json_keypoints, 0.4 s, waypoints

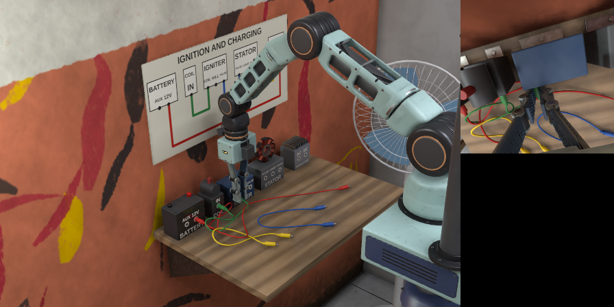R 613 -12 52, -1 0 -100, 1 -100 0, 10. Base. Camera -481 1093 986, 63 -62 -46, -72 -70 -5
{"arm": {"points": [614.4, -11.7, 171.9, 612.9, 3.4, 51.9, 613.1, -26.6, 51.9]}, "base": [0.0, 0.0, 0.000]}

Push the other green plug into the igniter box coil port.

{"arm": {"points": [634.7, -12.8, 170.9, 634.8, -2.4, 50.9, 634.9, -23.3, 50.9]}, "base": [-0.3, 0.3, 0.000]}
